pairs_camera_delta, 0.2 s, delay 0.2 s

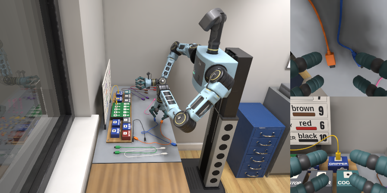R -85 -106 1682, -100 4 -2, -4 -50 87, 25, tips 19 -21 109, 19 21 109, -19 21 109, -19 -21 109. L 97 143 1428, -5 85 52, -92 -24 31, 40, tips 19 28 112, 19 -28 112, -19 -28 112, -19 28 112. Base. Camera 854, 4 -88 -48

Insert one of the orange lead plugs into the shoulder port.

R: position x=+0 y=+0 z=+0 rotation rx=+0.1 ry=+0.0 rz=+0.0 grip=+1 thumb thumb_x=+0 thumb_y=+0 thumb_z=+0 index index_x=+0 index_y=+0 index_z=+0 middle middle_x=+0 middle_y=+1 middle_z=+0 ring ring_x=+0 ring_y=-1 ring_z=+0 | L: position x=+14 y=+19 z=-5 rotation rx=-2.2 ry=-9.6 rz=-6.4 thumb thumb_x=+0 thumb_y=+0 thumb_z=+0 index index_x=+0 index_y=-1 index_z=+0 middle middle_x=+0 middle_y=+0 middle_z=+1 ring ring_x=+0 ring_y=+1 ring_z=+0 | base forward=+0 left=+0 turn_left=+0.0
